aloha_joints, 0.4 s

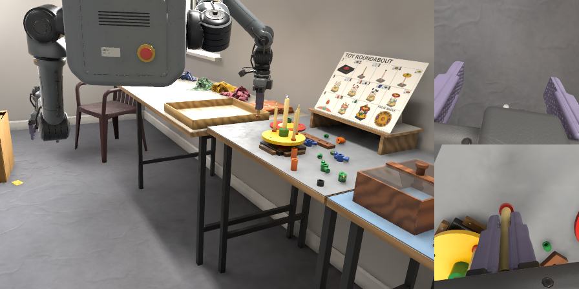R joints 119 -4 129 112 46 15 -83, 398 -470 937, 1 0 -100, 94 -35 1, 11. L joints 7 4 23 93 4 -87 -28, 479 454 754, 21 11 -97, 1 -99 -11, 94. Torso joints 409. Base. Camera -1173 -177 1300, 94 -7 -32, -6 -100 4
[0.114, 0.065, 0.408, 1.627, 0.075, -1.517, -0.487, 1.00, 2.085, -0.069, 2.255, 1.952, 0.803, 0.258, -1.447, 0.12, 0.409, 0.000, 0.000, 0.000]

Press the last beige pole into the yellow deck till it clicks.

[0.115, 0.065, 0.410, 1.631, 0.075, -1.521, -0.488, 1.00, 2.107, -0.062, 2.163, 2.234, 0.828, 0.121, -1.695, 0.00, 0.408, 0.000, 0.000, 0.000]
